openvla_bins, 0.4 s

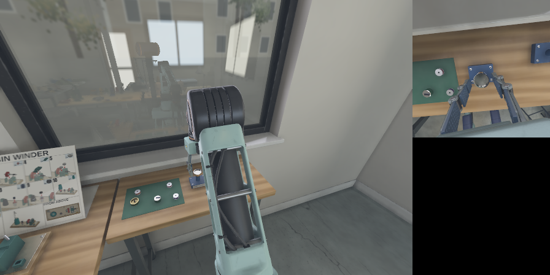R -43 160 760, 0 87 49, 89 -23 40, 58. Base. Camera 592, 0 -88 -48

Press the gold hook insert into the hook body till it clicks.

86 118 102 127 132 130 97 128 128 128
